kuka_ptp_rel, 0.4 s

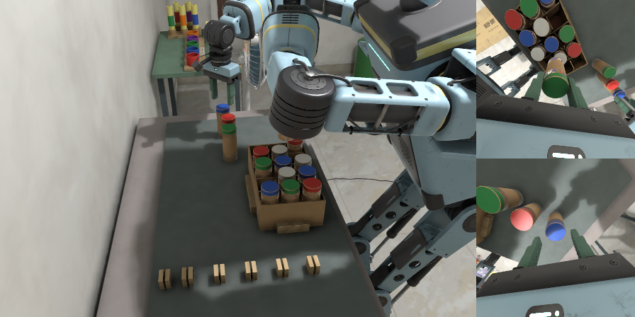R joints 123 44 -110 93 97 -78 -3, 536 -266 158, 1 0 -100, 76 -65 1, 58. L joints 119 14 -81 112 -79 97 -31, 359 0 269, 0 0 -100, 76 -65 0, 43. Torso joints 449. Base. Camera 475 909 752, 1 -81 -58, -100 1 -3

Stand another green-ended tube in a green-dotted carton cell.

L: PTP_REL {A1 -3.16, A2 -1.44, A3 -3.07, A4 6.06, A5 -3.98, A6 -3.16, A7 6.72}
L: GRIP(38.1)
